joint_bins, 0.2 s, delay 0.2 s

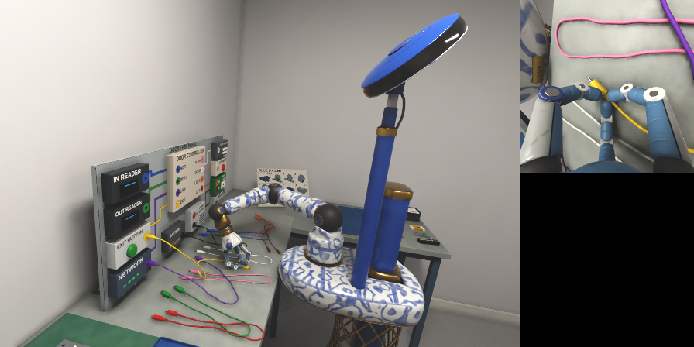R joints 47 89 84 106 120 -94 -109, 382 62 5, -53 12 -84, 82 -18 -54, 9, tips 0 -17 132, 9 4 133, -9 4 133. Torso joints 573. Base. Camera 137 1055 663, 19 -95 -24, -97 -22 8

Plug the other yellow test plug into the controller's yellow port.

128 128 128 128 128 128 128 0 128 128 128 128 128 128 129 127 127 128 128 128 128
